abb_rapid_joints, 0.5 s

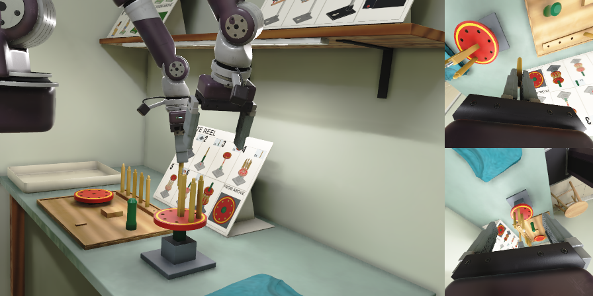R joints 29 9 46 92 29 43 -127, 389 -287 1103, 8 33 -94, -97 25 1, 94. L joints -25 42 27 76 1 26 -6, 496 -15 1011, 12 -6 -99, 50 87 1, 12. Torso joints 875. Base. Camera -96 -923 1225, 61 77 -17, 79 -61 7
T_ROB_R: MoveAbsJ [28.9,8.9,45.6,91.8,29.0,43.0,-127.2], vmax, fine, tool0;
T_ROB_R: g_MoveTo 94.0;
T_ROB_L: MoveAbsJ [-24.9,42.3,27.5,76.2,0.7,26.0,-5.8], vmax, fine, tool0;
T_ROB_L: g_MoveTo 11.7;
Set_torso [875.5];
Set_base [0.0,0.0,0.0];

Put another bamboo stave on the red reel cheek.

T_ROB_R: MoveAbsJ [28.9,8.8,45.6,91.8,29.0,43.0,-127.2], vmax, fine, tool0;
T_ROB_L: MoveAbsJ [-35.0,46.2,23.8,70.1,1.9,31.3,-9.0], vmax, fine, tool0;
T_ROB_L: g_MoveTo 0.0;
Set_base [0.1,0.1,0.0];
